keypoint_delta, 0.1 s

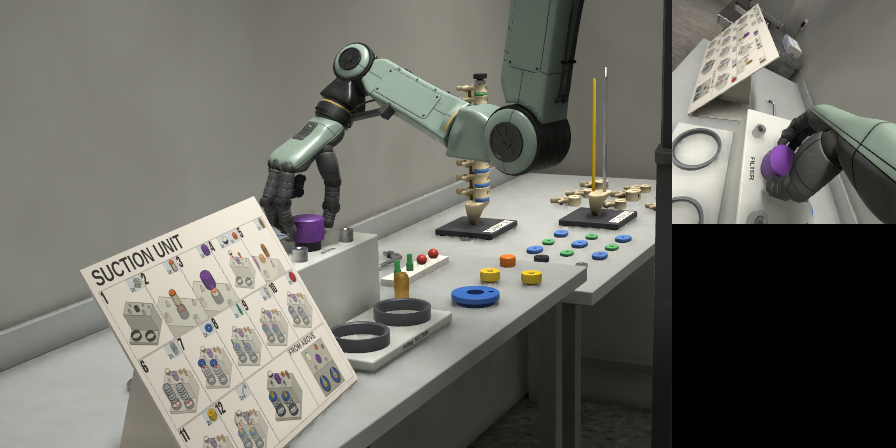R -63 381 1754, 0 100 0, -86 0 -51, 52, tips 20 20 149, 30 92 150, 8 92 150, -13 49 80. Base. Camera 568, -1 22 98, 100 4 0

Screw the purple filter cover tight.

R498500501486500513519500486t500500500i500500500m500500500 B500500500
